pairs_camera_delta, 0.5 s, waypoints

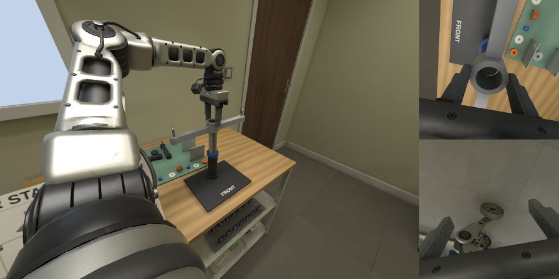R 336 666 -153, 0 87 50, -42 45 -79, 110. L 13 -72 548, 0 87 50, -59 -40 70, 52. Base. Head 55 30. Camera 1292, 0 -87 -50

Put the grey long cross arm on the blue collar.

R: position x=+0 y=+0 z=+0 | L: position x=+0 y=+8 z=+4 grip=-10 | base forward=+0 left=+0 turn_left=+0.0
